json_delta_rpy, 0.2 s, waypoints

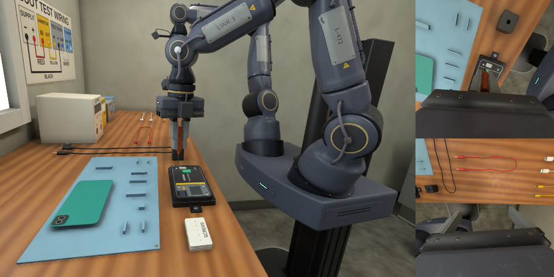R 362 -361 1069, 0 0 -100, 0 -100 0, 110. L 428 22 907, 0 0 -100, -99 -16 0, 14. Camera 550 571 1085, -33 -90 -27, -94 32 7

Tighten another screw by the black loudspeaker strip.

{"right": {"position": {"x": -0.1, "y": 0.1, "z": 0.0}, "rotation": {"roll": 0.0, "pitch": -0.1, "yaw": 0.0}}, "left": {"position": {"x": 2.7, "y": 0.1, "z": -2.6}, "rotation": {"roll": -0.4, "pitch": -0.1, "yaw": 25.5}, "grip": 0.00}}
